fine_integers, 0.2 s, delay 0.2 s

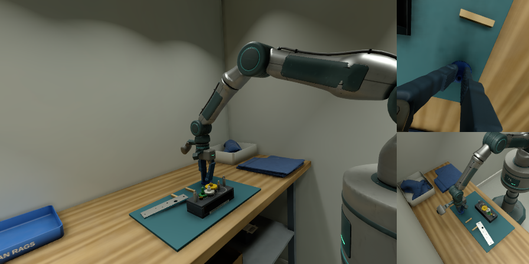R 695 -127 30, 0 0 -100, 99 -15 0, 12. Base. Camera 178 582 370, 60 -79 -13, -80 -59 -8
69523,-12693,3028,-23842,-20453,76,1240,0,0,0

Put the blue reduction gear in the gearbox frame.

66609,-10217,9838,-23940,-20354,43,0,-5,11,3
